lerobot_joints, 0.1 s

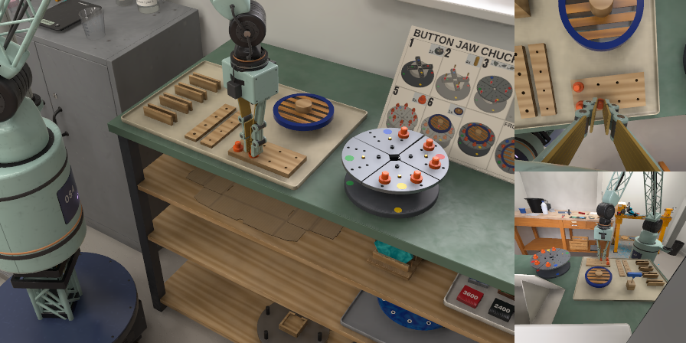R joints -2 30 122 -1 28 138, 651 25 53, 0 -1 -100, 71 -71 0, 15. Torso joints 57. Base. Camera 778 -1314 1025, -7 78 -62, 100 6 -4
{"j1.pos": -2.5, "j2.pos": 29.9, "j3.pos": 122.2, "j4.pos": -0.8, "j5.pos": 28.0, "j6.pos": 138.3, "grip.pos": 8, "t1.pos": 57.2, "forward.pos": 0.0, "left.pos": 0.0, "turn_left.pos": 0.0}

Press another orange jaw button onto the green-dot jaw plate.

{"j1.pos": -2.5, "j2.pos": 29.9, "j3.pos": 122.2, "j4.pos": -0.8, "j5.pos": 28.0, "j6.pos": 138.3, "grip.pos": 0, "t1.pos": 57.3, "forward.pos": 0.1, "left.pos": -0.1, "turn_left.pos": 0.0}
